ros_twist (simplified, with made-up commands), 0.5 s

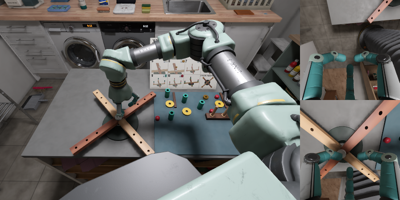R 491 -77 116, 0 0 -100, -85 -53 0, 40, tips 0 -29 132, 24 14 132, -25 14 132. L 381 321 294, 0 -1 -100, 3 -100 1, 22, tips 0 19 133, 17 -10 133, -16 -10 133. Base. Head -24 50. Camera 97 -27 628, 59 -26 -77, -40 -92 0

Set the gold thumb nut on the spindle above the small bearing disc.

right_twist: {linear: {x: -0.018, y: -0.236, z: -0.023}, angular: {x: 0.01, y: 0.00, z: 0.23}}
right_gripper: {position: 0.041}
right_thumb: {thumb_x: 0.000, thumb_y: 0.000, thumb_z: 0.000}
right_index: {index_x: 0.000, index_y: 0.000, index_z: 0.000}
right_middle: {middle_x: 0.000, middle_y: 0.000, middle_z: 0.000}
left_twist: {linear: {x: 0.000, y: -0.001, z: 0.000}, angular: {x: 0.00, y: 0.00, z: 0.00}}
left_gripper: {position: 0.022}
left_thumb: {thumb_x: 0.000, thumb_y: 0.000, thumb_z: 0.000}
left_index: {index_x: 0.000, index_y: 0.000, index_z: 0.000}
left_middle: {middle_x: 0.000, middle_y: 0.000, middle_z: 0.000}
cmd_vel: {linear: {x: 0.000, y: 0.000}, angular: {z: 0.000}}
head: {pan: 0.00, tilt: 0.00}
